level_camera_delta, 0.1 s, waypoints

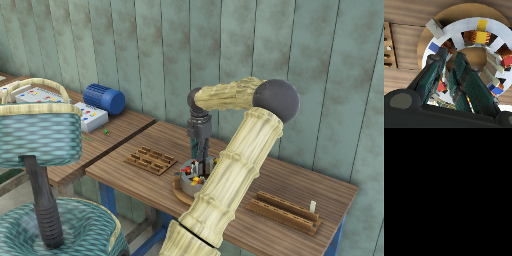R 21 888 1350, 1 100 1, 70 0 -71, 16. Camera 1007, 0 50 87, 100 1 0

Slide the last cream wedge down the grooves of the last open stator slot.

R542483473504475500500
